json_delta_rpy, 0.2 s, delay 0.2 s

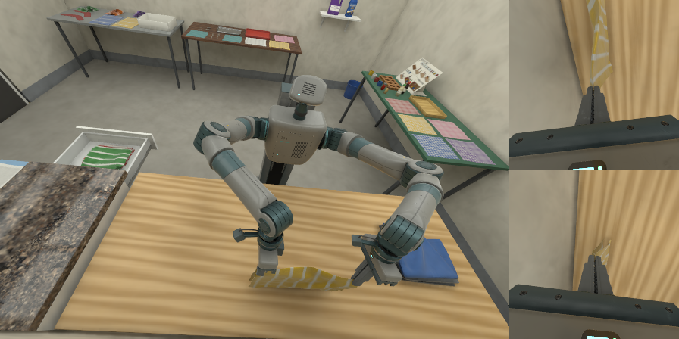R 761 -137 1079, 26 1 -97, -97 -2 -26, 2. L 757 185 1076, 26 0 -97, -97 -1 -26, 2. Base. Camera 897 -217 1752, -63 3 -77, -9 99 11

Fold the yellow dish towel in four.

{"right": {"position": {"x": 9.1, "y": -0.4, "z": -1.5}, "rotation": {"roll": -0.1, "pitch": -0.1, "yaw": 0.0}, "grip": 0.00}, "left": {"position": {"x": 8.9, "y": 0.1, "z": -1.2}, "grip": 0.00}}
